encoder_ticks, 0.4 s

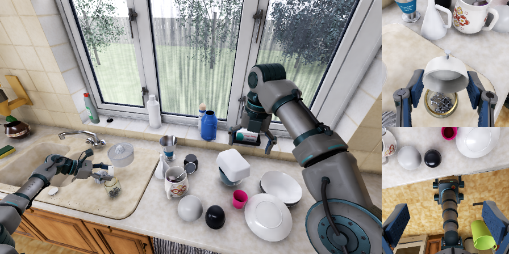R joints 135 -12 -126 29 148 -109 36, 522 24 465, 0 0 -100, 0 -100 0, 96. L joints 87 90 -93 67 -34 69 -83, 454 610 165, 57 -57 -60, -71 -70 -1, 58. Torso joints 425. Base. Camera 76 37 832, 76 30 -58, 37 -93 0
3579,1916,613,2378,3732,804,2462,96,3034,3076,985,2809,1665,2828,1100,58,425,0,0,2048

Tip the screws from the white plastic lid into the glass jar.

3579,1917,613,2379,3732,805,2462,96,3030,3058,994,2845,1650,2803,1127,48,425,0,13,2065
